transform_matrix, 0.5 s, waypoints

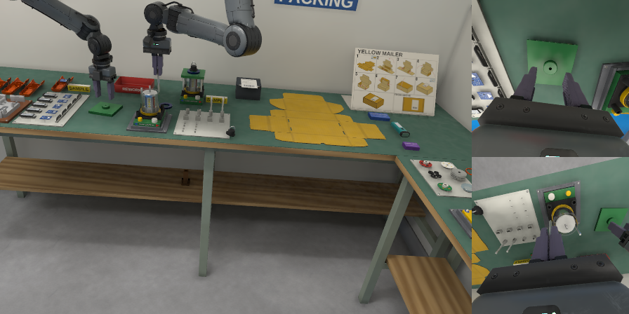R 140 -32 1026, 0 0 -100, -1 100 0, 6. L 243 210 870, 0 0 -100, -26 -97 0, 50. Base. Camera -1240 -282 1501, 86 -5 -51, 0 -100 9
right matrix: -1.000 -0.006 0.003 0.140 -0.006 1.000 -0.004 -0.032 -0.003 -0.004 -1.000 1.026; gripper: 0.006
left matrix: 0.966 -0.257 -0.001 0.243 -0.257 -0.966 -0.001 0.210 0.000 0.002 -1.000 0.870; gripper: 0.050
base: 0.000 0.000 0.000

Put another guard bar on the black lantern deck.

right matrix: -1.000 -0.004 -0.001 0.131 -0.004 1.000 -0.003 0.047 0.001 -0.003 -1.000 0.984; gripper: 0.000
left matrix: 0.966 -0.257 -0.001 0.243 -0.257 -0.966 -0.001 0.211 0.000 0.002 -1.000 0.870
